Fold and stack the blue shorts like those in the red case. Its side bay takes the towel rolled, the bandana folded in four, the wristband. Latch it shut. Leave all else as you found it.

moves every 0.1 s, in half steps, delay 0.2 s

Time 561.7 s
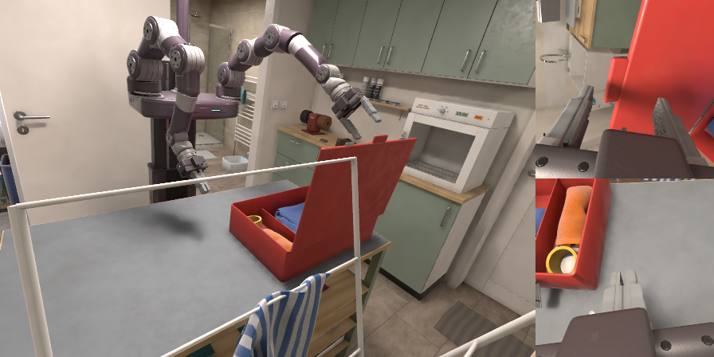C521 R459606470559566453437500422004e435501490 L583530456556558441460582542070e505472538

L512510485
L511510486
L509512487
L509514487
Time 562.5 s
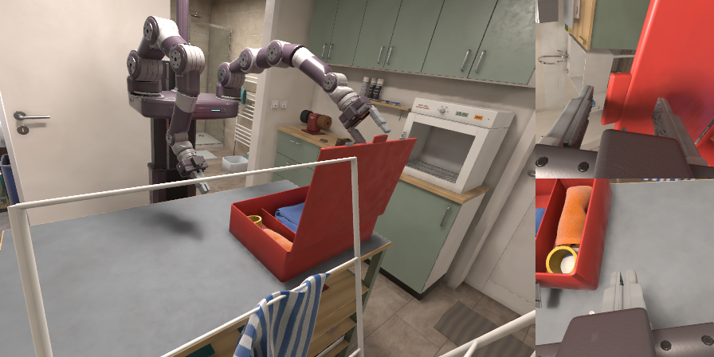C521 R459606470559566453437500422004e435501490 L588536449556558441460582542070e510485533

L504514496
L503514496
L501508497499500498500
hold
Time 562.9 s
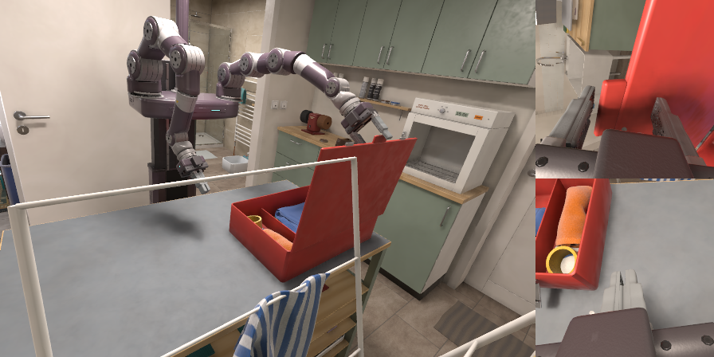C521 R459606470559566453437500422004e435501490 L590540447555558440460581543067e511491531

hold
hold
L494498505501500502497
L488496513
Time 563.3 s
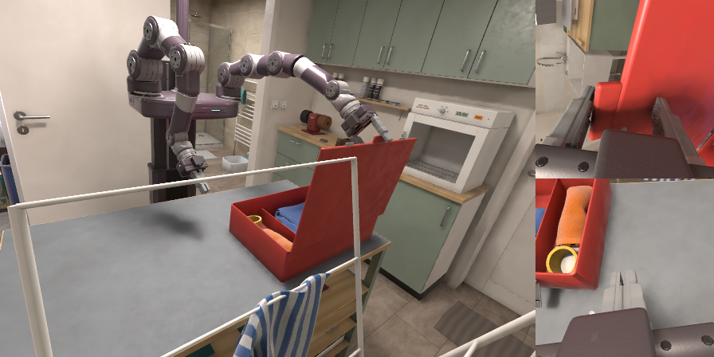C521 R459606470559566453437500422004e435501490 L590541446556558440461582542067e512493531

L484496517504498503494
L483496520504498504490
L483498520504500504500
L483502520504500504494
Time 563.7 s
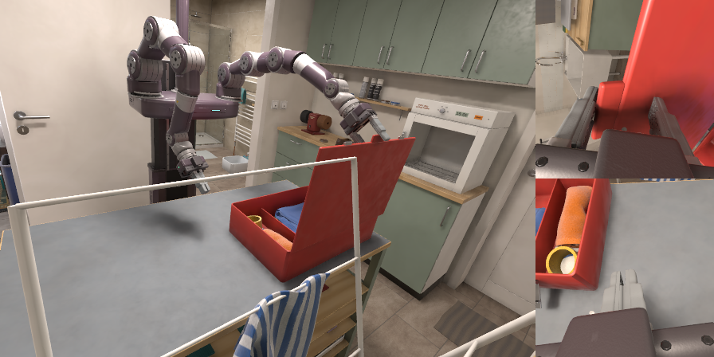C521 R459606470559566453437500422004e435501490 L589540448555559441460581543059e511489532

L483500520504500504500
L479502522504498504494
L479502524504498504500
L477504525504500504494
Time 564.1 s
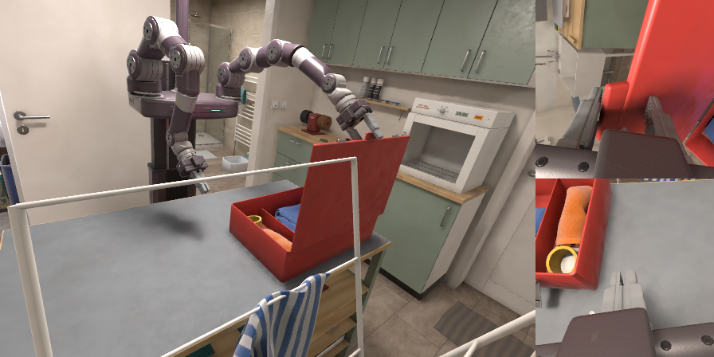C521 R459606470559566453437500422004e435501490 L586539452554562443458578546050e509483534

L478502527504500504500
L478504527504498504494
L476504528504498503496
L476506528502500504495
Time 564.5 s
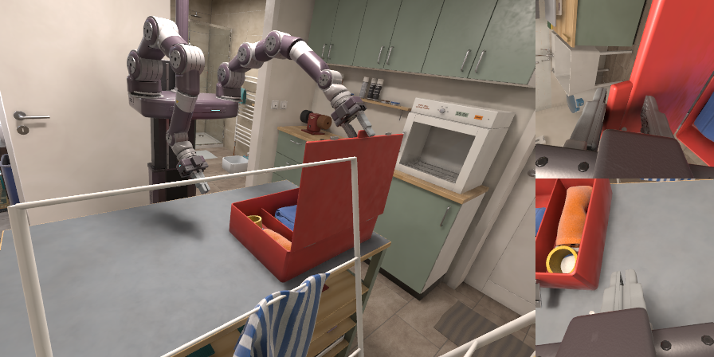C521 R459606470559566453437500422004e435501489 L582538457552565445456576548041e507476536

L476506528503500505496
L476508528504498504496
L478508527
L478508527504500503496
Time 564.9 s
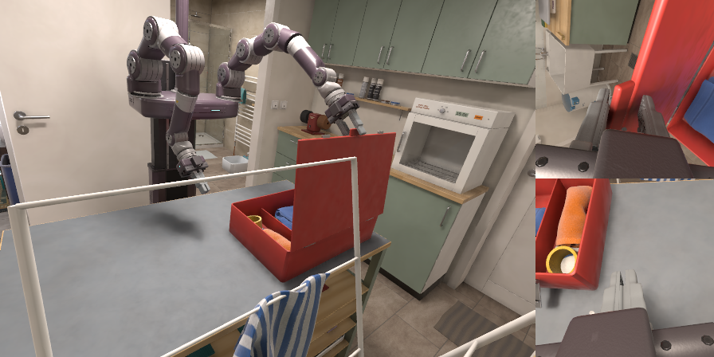C521 R459606470559566453437500422004e435501489 L577538463551567446454574549035e504470539

L478510527
L479510526504498503500
L479510524
L480510523504500503497
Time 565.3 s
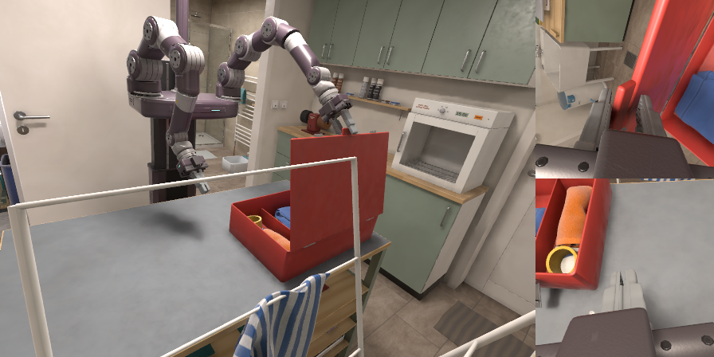C521 R459606470559566453437500422004e435501489 L573539468550569448453573550030e502465542

L482510522
L484510522501500502497
L485508519
L486508516
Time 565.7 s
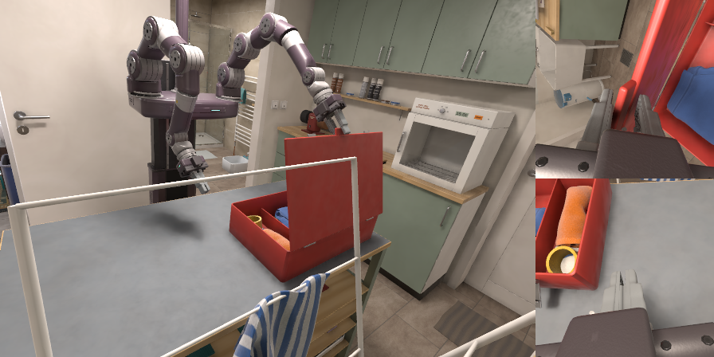C521 R459606470559566453437500422004e435501489 L569541473550570449452571551028e500462544

L489508514
L490508512503500501500
L493506508
hold
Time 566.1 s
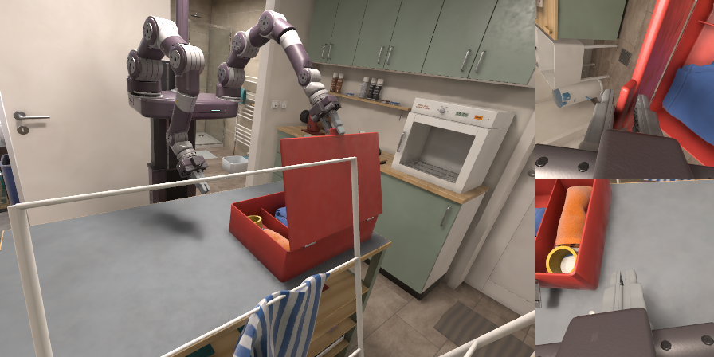C521 R459606470559566453437500422004e435501489 L566542477550570449451571551025e499460546

hold
hold
L495504507500498500500
L489508514
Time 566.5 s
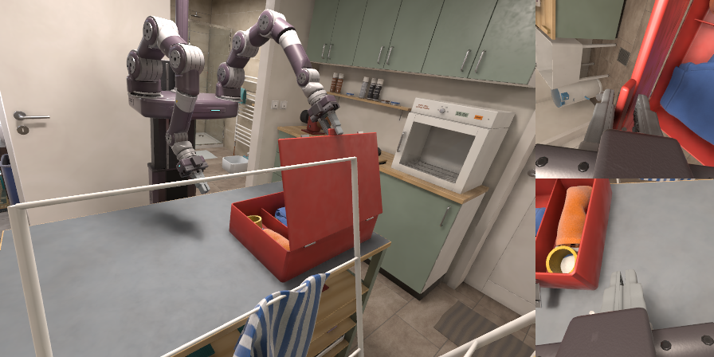C521 R459606470559566453437500422004e435501489 L565543478549571449451571551025e499460546

L485512519
L481514521501498502497
L481514521
L481512521
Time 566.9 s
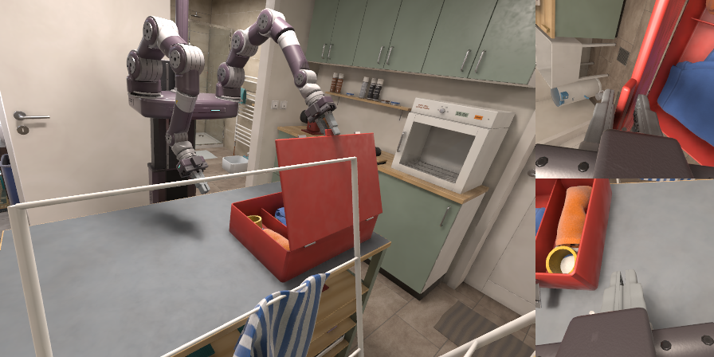C521 R459606470559566453437500422004e435501489 L563544481550571449451571551025e498459548

L482512522
L480514523499500498497
L480514523
L479516524500498500500
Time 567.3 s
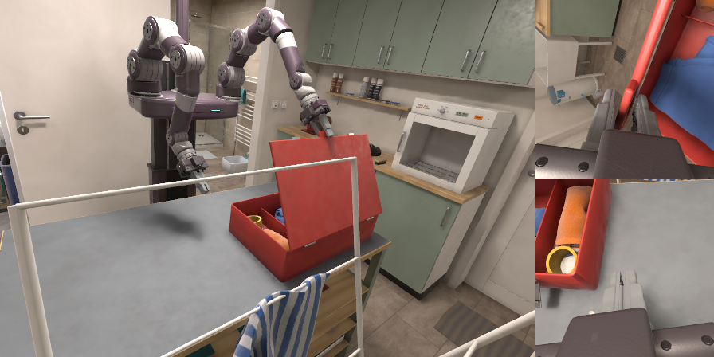C521 R459606470559566453437500422004e435501489 L560548485549571450450570551022e496458549

L479518526500498500497
L478518527
L478520527497498499500
L479520526496498497500
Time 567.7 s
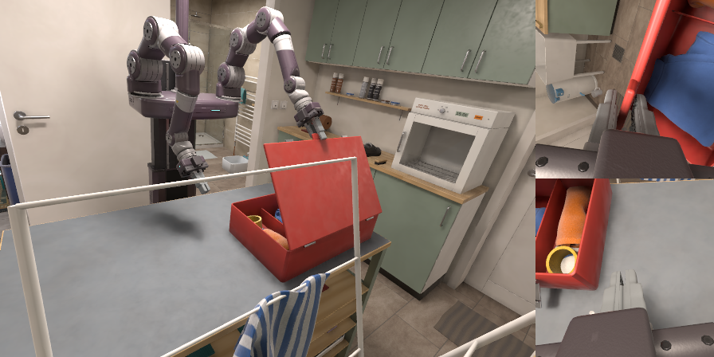C521 R459606470559566453437500422004e435501489 L555552491550571451450570551019e495457550

L480518523496500497500
L481516516496500497500
L481516516
L481520521498500496500
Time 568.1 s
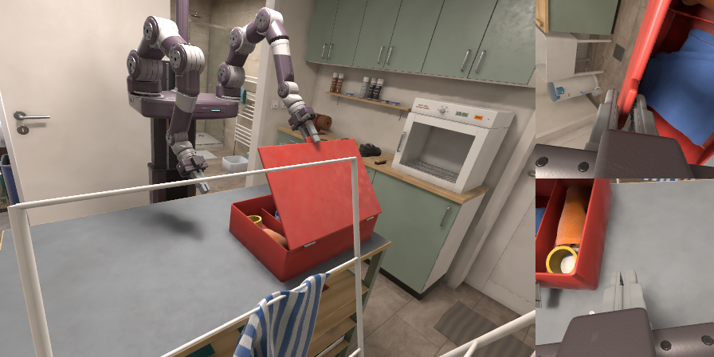C521 R459606470559566453437500422004e435501489 L552556496551569449451572549018e495458551

L479524526497498495497
L479528529496498496497
L478530527496500497500
L479532526496500497500
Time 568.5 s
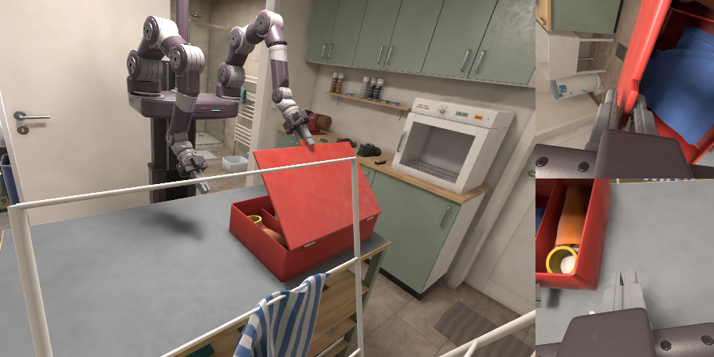C521 R459606470559566453437500422004e435501489 L548561500554567448452575547015e495460551

L479532524496498496500
L480532523495498494500
L480532523495500494500
L480534523495500494503
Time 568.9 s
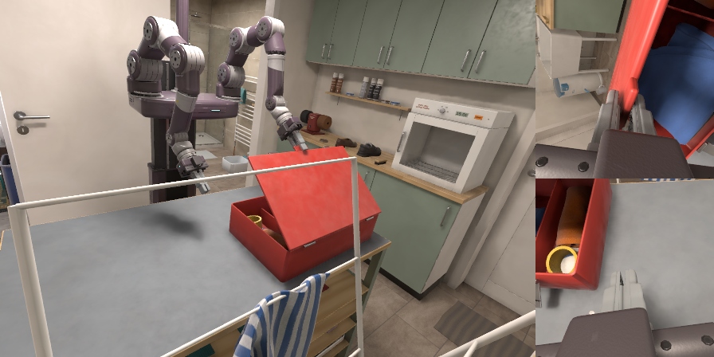C521 R459606470559566453437500422004e435501489 L544568505556563446454577544015e497464550

L480534523495498494500
L481534521495498494500
L483534520495500494500
L485536519495500494500
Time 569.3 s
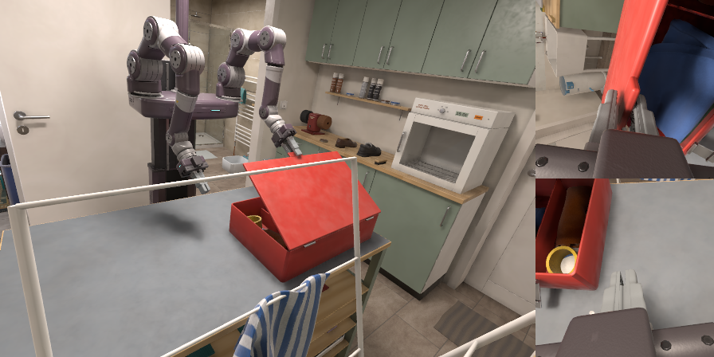C521 R459606470559566453437500422004e435501489 L540576510559559444457581540018e500472548

L485536519495498494500
L486534516495498494500
L488534515496500496500
L487534513496500496500
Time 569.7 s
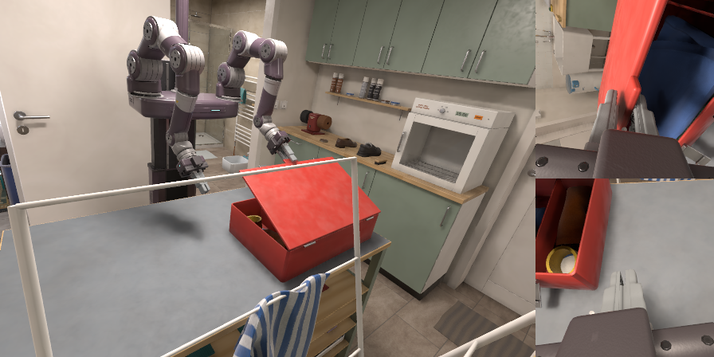C521 R459606470559566453437500422004e435501489 L537584514562554442461584537018e503483546

L487534513497498495500
L487532513497500495500
L488530513496500496500
L490530512496500496500
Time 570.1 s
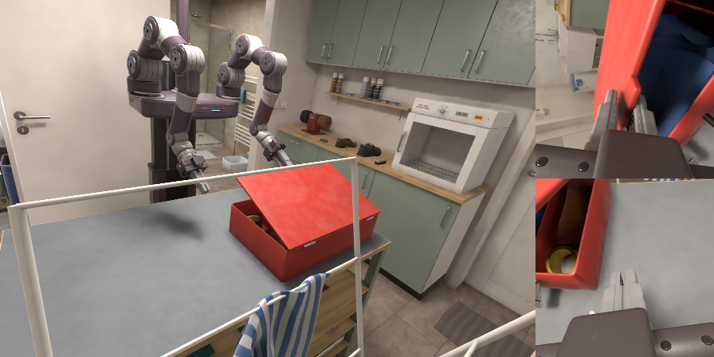C521 R459606470559566453437500422004e435501489 L535592516564550441464587534018e505494544

L492530511496500496503
L491528509496498497500
L491526509496498497500
L493524508498500496500
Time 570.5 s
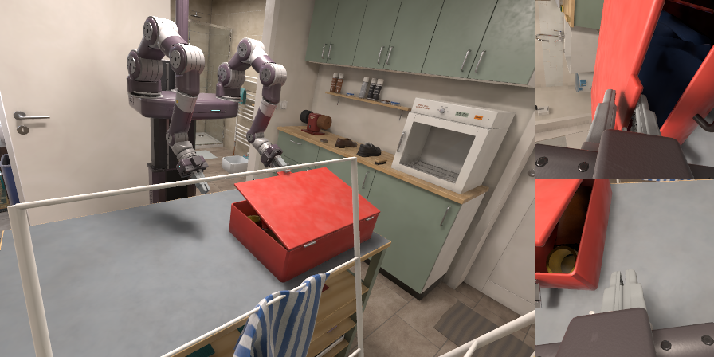C521 R459606470559566453437500422004e435501489 L534599519565546440466589531022e506504544

L493524508498500496500
L494524505496500497500
Re502500499 L494522505496500497500e437516557
L496512504
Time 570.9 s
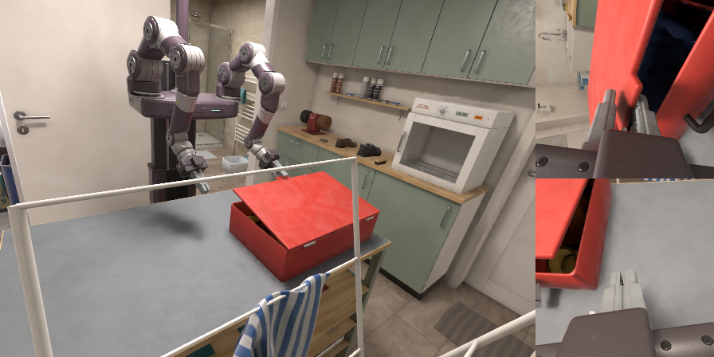C521 R459606470559566453437500422004e435501489 L533605520567543439468590529022e506512544

hold
hold
hold
L498506501
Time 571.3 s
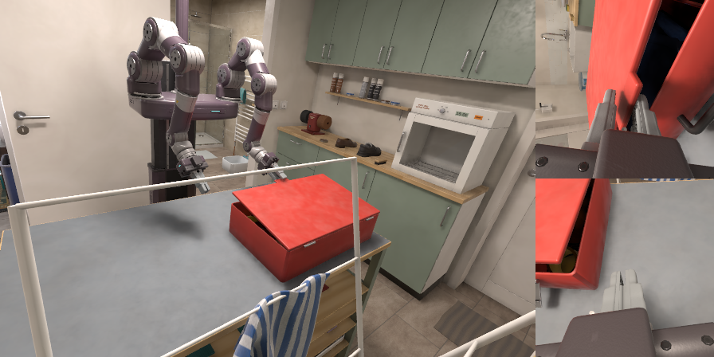C521 R459606470559566453437500422004e435501489 L532607521567542439469591528022e498515552

L496514502499500498500
L497522504498500496500
L496524504496500497500
L496524504496500497500
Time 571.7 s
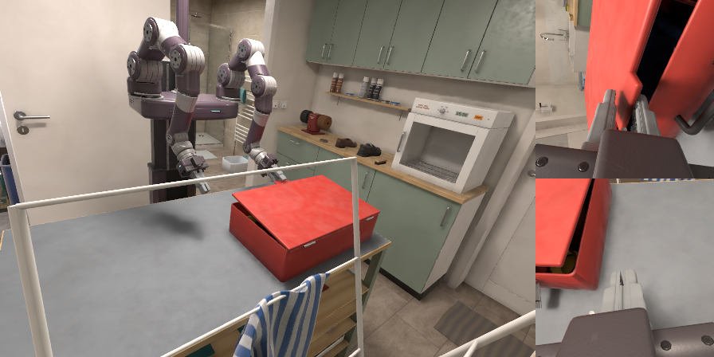C521 R459606470559566453437500422004e435501489 L532610521567541439470591528022e498517552

L496524504
L496522504499500498500
L494520505499500498500
L496518504
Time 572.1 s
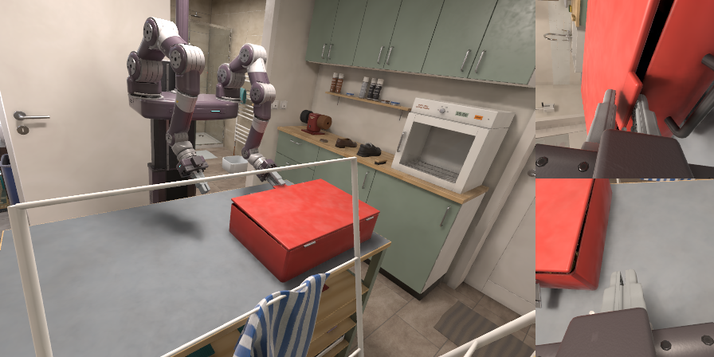C521 R459606470559566453437500422004e435501489 L532616521568539438471592526022e498524552

L496514502
L496512502
L496510502
L496512502500500500500
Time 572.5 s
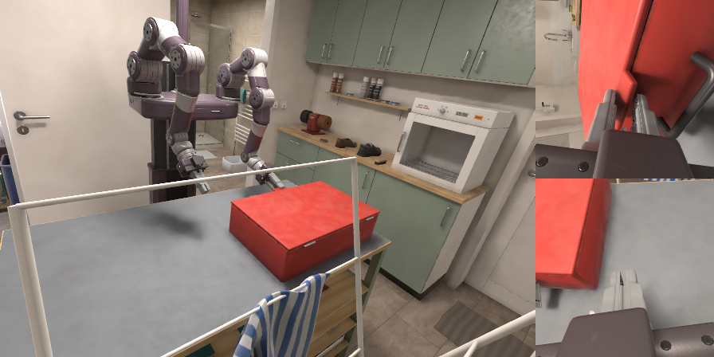C521 R459606470559566453437500422004e435501489 L531619522568538438472592526022e497529553

L496514502
hold
hold
L497512504504500504503
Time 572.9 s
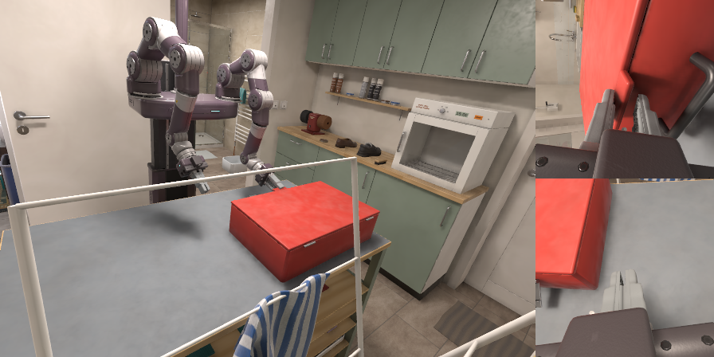C521 R459606470559565453437500422004e435501489 L531620522569535437474594524024e497531553

L495512507504500504507
L490504512
L485498519504498503500
L482494527504496503500
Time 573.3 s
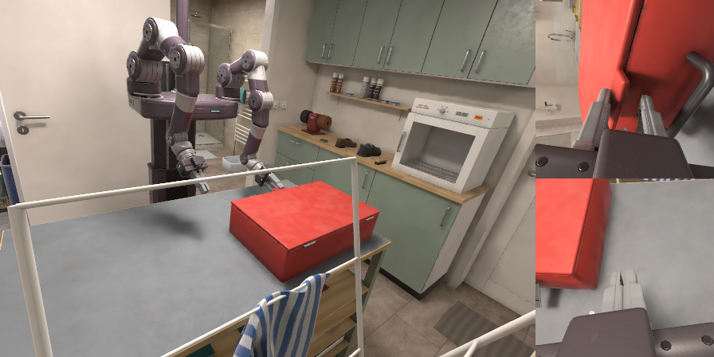C521 R459607470559566453437500422004e435501489 L531621522569536437474593524033e497532553

L483490529501496502500
L488486529500496500500
L488488529500496500497
L488492526500494500500
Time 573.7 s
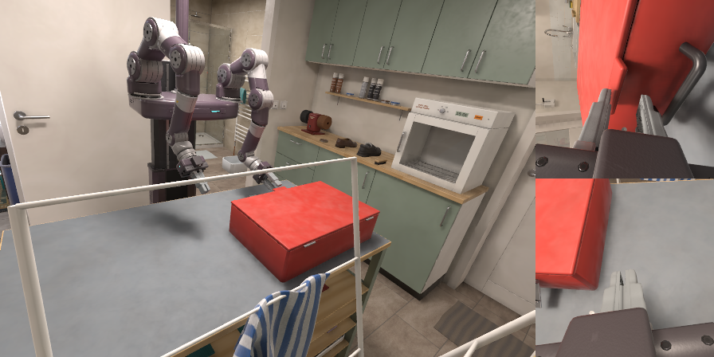C521 R459606470559566453437500422004e435501489 L528619527570538439472593525031e496530554

L491494527500494500500
L494496528500492500497
L499500530500490500494
L505502531500488500500
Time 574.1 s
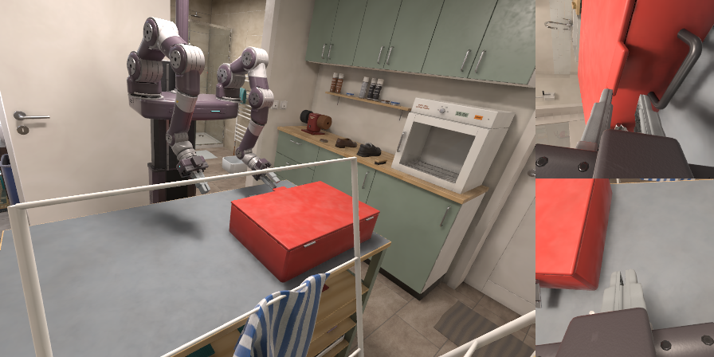C521 R459606470559566453437500422004e435501489 L526618533572538442470593524025e497530556

L513504534500488500496
L518506536501488502500
L522508536503488501497
L524508535502488499500
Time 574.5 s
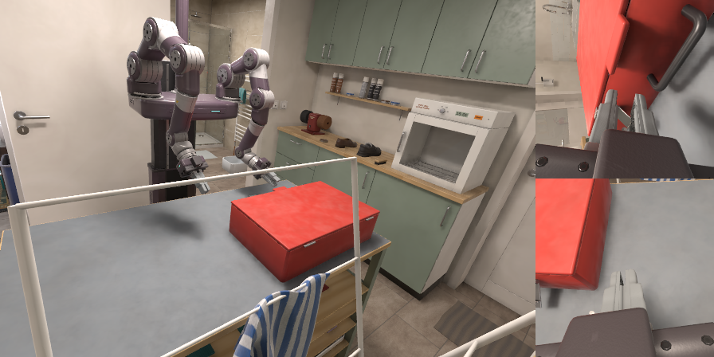C521 R459606470559566453437500422004e435501489 L528619540577538448468592521018e497530559

L524508535500486500496
L523510533500486500500
L522510531500488500500
L519510529501490502500
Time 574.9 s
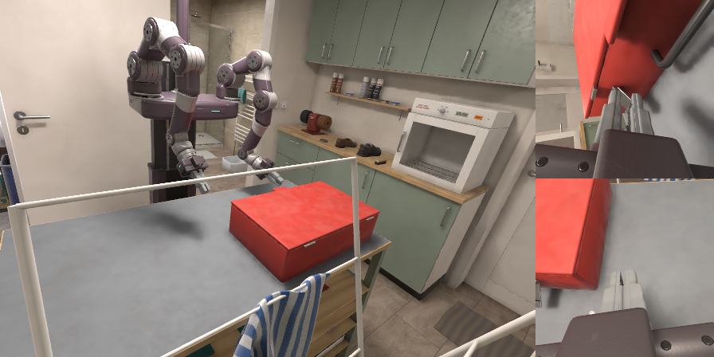C521 R459606470559566453437500422004e435501489 L534621547581539456466592519011e501532564

L515512526501490502497
L514514524501490502500
L513516522501490502500
L513516521500492500500
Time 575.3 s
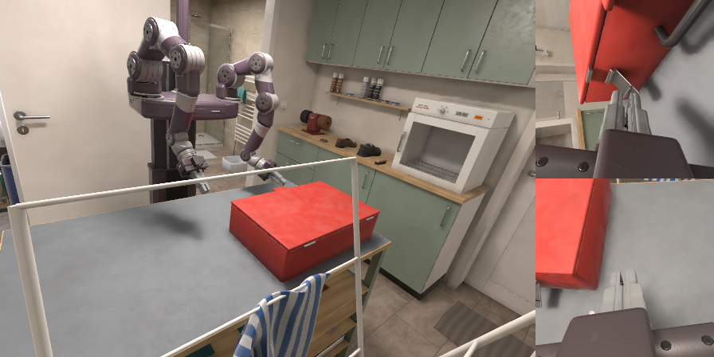C521 R459606470559566453437500422004e435501489 L538624553584540462464592517007e503534568

L510518520500492500500
L511514517501494502500
L510512515501494502503
L504508509500496500503
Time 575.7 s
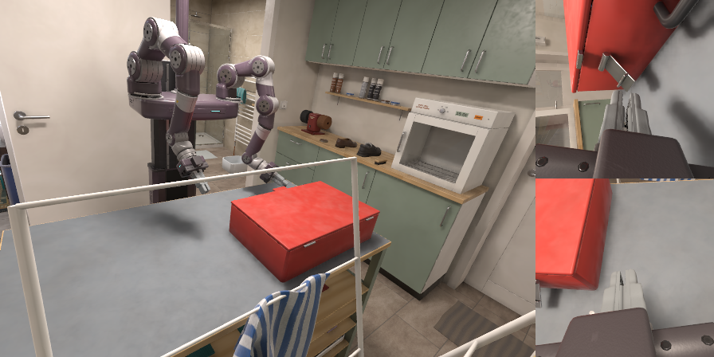C521 R459606470559566453437500422004e435501489 L542628557586540467462592515007e504537571

L499502503500498500497
hold
hold
hold
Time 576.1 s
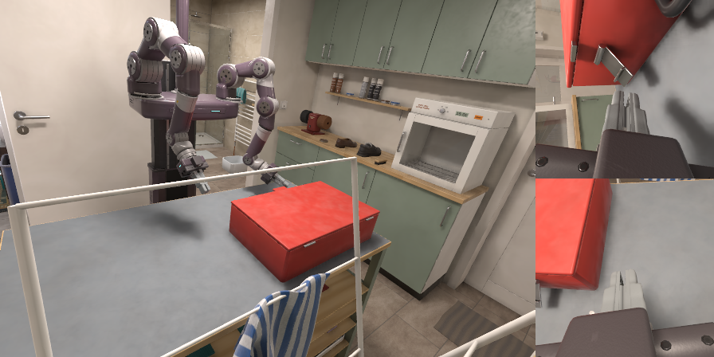C521 R459606470559566453437500422004e435501489 L543630558586541469462591514004e505539572

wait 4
L497498499
hold
hold
hold
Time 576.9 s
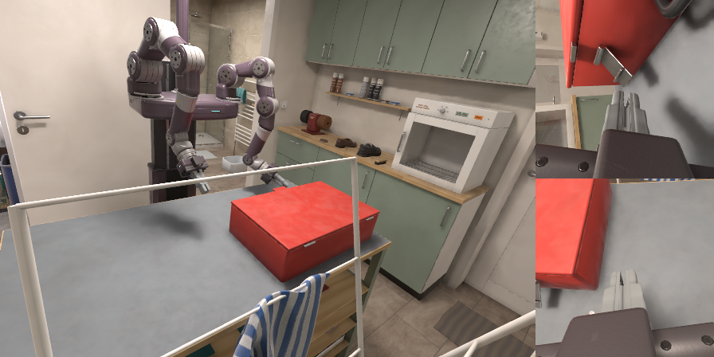C521 R459606470559566453437500422004e435501489 L543630558586541469461591514004e505539572

R510496506500496500500 L498502501500502500500
R521496510501494502500 L498506501501506502500
R529494512502494504500 L500508500501508502500
R530494516502492504500 L501508502501508502500
R533494517504490503500 L501510502501508502500
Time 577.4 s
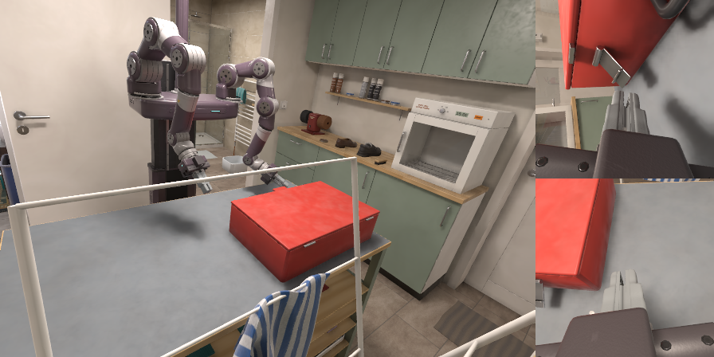C521 R462606471560566454439500421004e436500490 L543630558585541468461591515004e505539573

R533496517504490503500 L500510500501508502500
R537496520502490504500 L500508500501510502500
R539496520502490504500 L500508500501510502500
R542496521502488504500 L502510499501510502500
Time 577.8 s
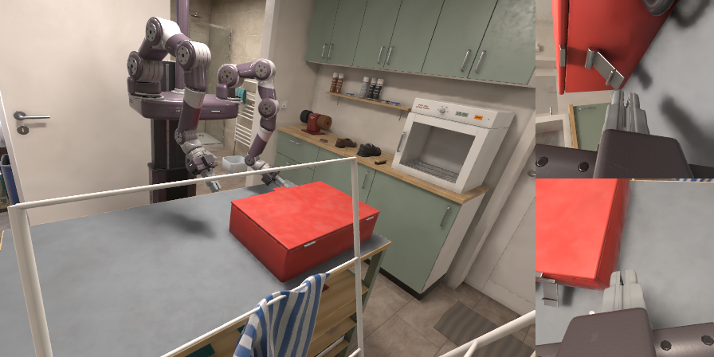C521 R469605474561568459444500417004e439497494 L544633558583543464461590518004e506540577

R542496521504488503500 L504510498501512502500
R543498523504488504500 L504510500502512504500
R546496524503488505500 L503510501502512504500
R546498524503488505500 L504510500501512502500
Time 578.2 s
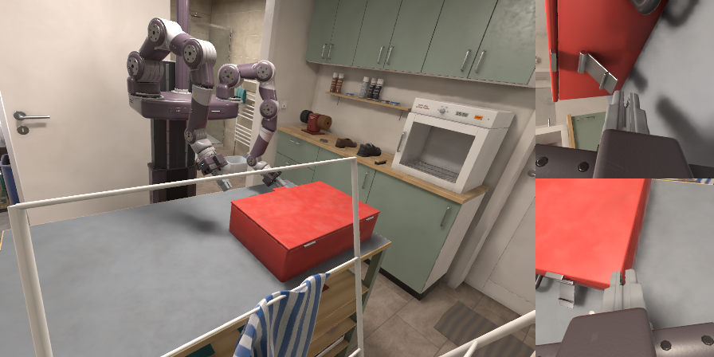C521 R479605478562571465451500413004e442495498 L545635558579544458461590522004e508542581

R548498525503488505500 L504508498501512502500
R552500528502490504500 L502508499502512504500
R550502528503490505500 L504506500502510504500
R551502530503490505500 L504506500501510502500
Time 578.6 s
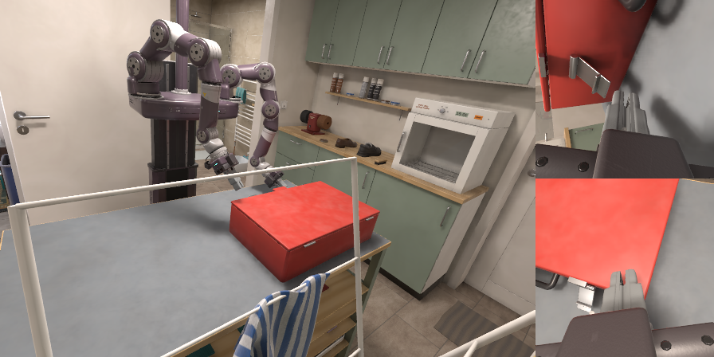C521 R490605483561574472459499409004e446494502 L546638558574546451462589526004e509543586

R552502532503490505500 L506506499501512502500
R551504530503490505500 L504506498501512502500
R547506528502492504500 L504504500501510502500
R542506526502492504500 L504504500502510504500
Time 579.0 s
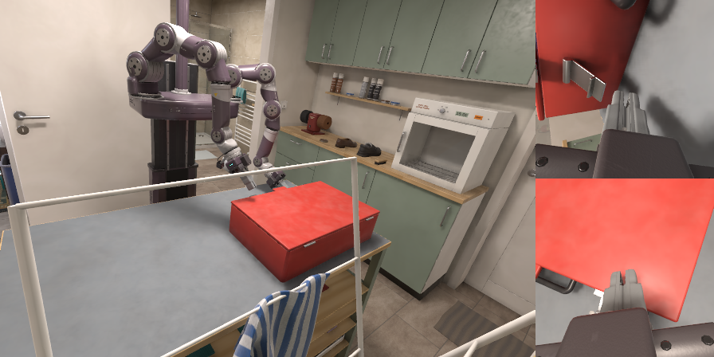C521 R501606489560577477465499406004e450494507 L548640557569548446463588530004e510543589

R537506524503492505500 L504502498501510502500
R530508520503492505500 L505500497501508502500
R526508516502492504500 L508500494
R520512512501492502500 L511500490
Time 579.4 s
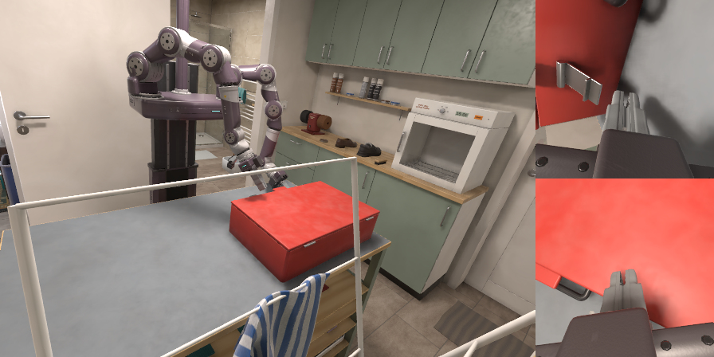C521 R511608495558579482471500404004e453497511 L549641557564550441464587534004e512544592

R513516509501494502500 L511500486
R510524506502498504500 L511500486
R507530505 L509500487
R502522504 L505498493
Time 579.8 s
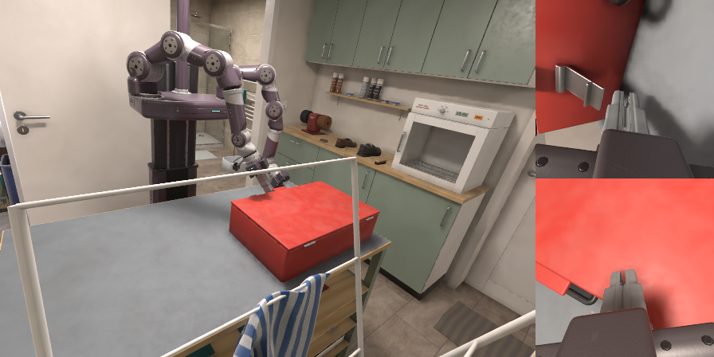C521 R517611497557581486476500403004e455501512 L552642555563550440463586535004e513544590

hold
hold
hold
hold
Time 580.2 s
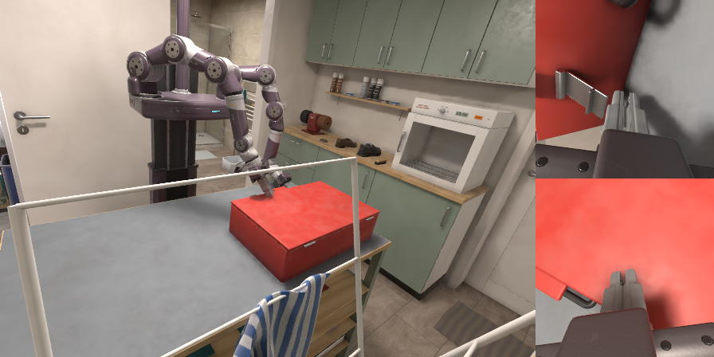C521 R518616498556582486476500403004e456505512 L553642553563550440463586535004e513544588

hold
R496496497
hold
hold
R496498500500498500500
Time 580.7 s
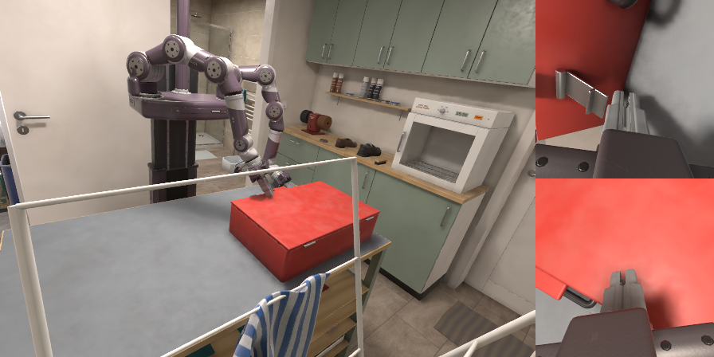C521 R518616498556582486476500403004e456505512 L553642553563550440463586535004e513544588

hold
hold
R498502501 L499494498
R498504501 L501490497
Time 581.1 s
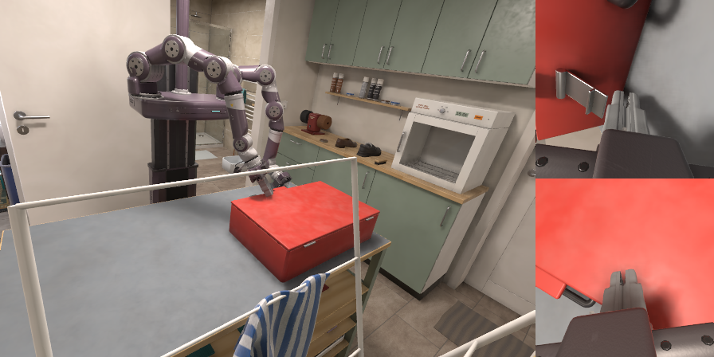C521 R518615498556582487477500403004e456505512 L553642553563550440463586535004e513544588

R498504501 L498484501498500496500
R498504501 L493478504496500496500
R498506501 L494478505495500494500
R498508501 L496480504495502494500
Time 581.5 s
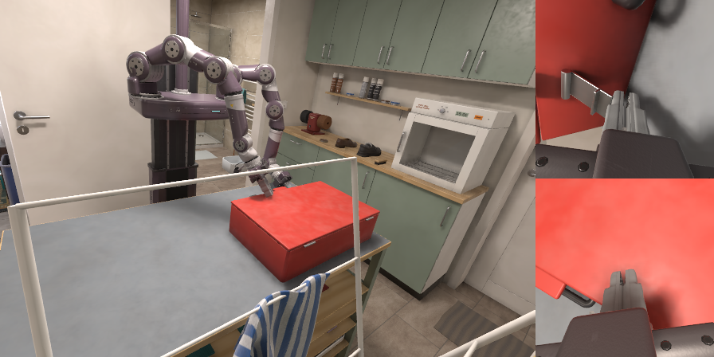C521 R518616498556582487477500403004e456506512 L553640553563550440464587534004e513543588

R498510501 L496480504495500494500
L495478503495500494500
R497512499 L496478502494500492500
L498480501494500492500
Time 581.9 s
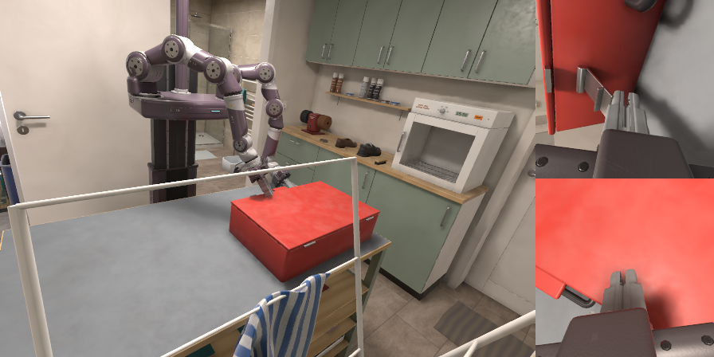C521 R518616498556582486477500403004e456506512 L552636555565545438468589531004e513542591

R497514499e504510498 L500480500495500494500e506496508
Re504510500 L499478498496500496500
L501478497496500496500
L503478496496500496500
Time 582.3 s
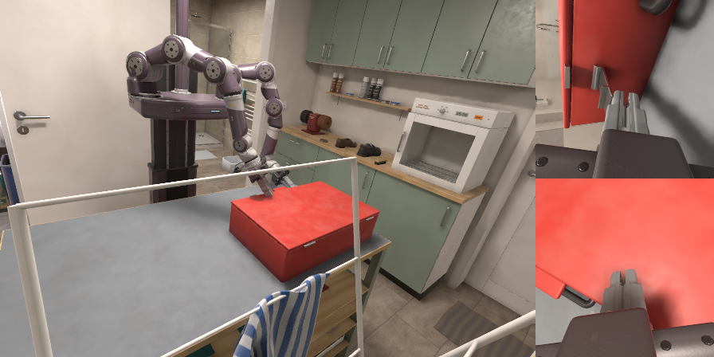C521 R518616498556581487477500403004e456506512 L552632555567539436472592527004e513541592

R497516499 L504480496496500496500
L504478494496500496500
L504480494496500496500
L505484493
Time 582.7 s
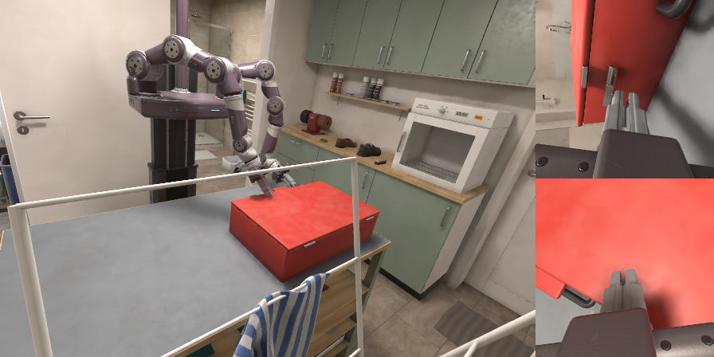C521 R518616498557581487477500403004e457506512 L552627555568535435475594524004e513539593

L506484490498500496500
L506484490
L506486490
L508488489
